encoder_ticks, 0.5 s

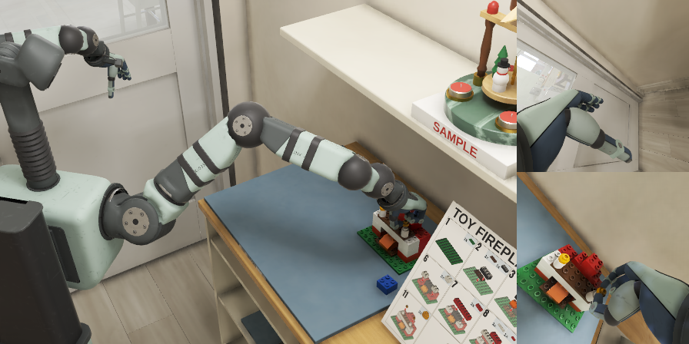R joints 150 37 -90 77 -52 -14 2, 264 -733 111, 1 -1 -100, 70 -72 1, 5, tips 14 27 90, 15 52 91, 5 37 57, -9 35 51. L joints 155 10 53 93 57 -26 -8, 516 60 234, 0 0 -100, -100 0 0, 81, tips 13 10 103, 18 -89 104, 3 -89 105, -11 -90 102. Torso joints 647. Base. Camera -806 -761 1063, 75 25 -61, 28 -96 -5
3759,2474,1020,2925,1451,1884,2072,5,14,27,90,15,52,91,5,37,57,-9,35,51,3811,2162,2648,3109,2692,1755,1954,81,13,10,103,18,-89,104,3,-89,105,-11,-90,102,647,0,0,2048

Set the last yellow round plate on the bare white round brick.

3754,2482,1023,2929,1455,1894,2064,3,15,29,89,15,51,91,5,37,57,-9,34,51,3811,2162,2648,3109,2692,1755,1954,81,13,10,103,18,-89,104,3,-89,105,-11,-90,102,647,0,0,2048
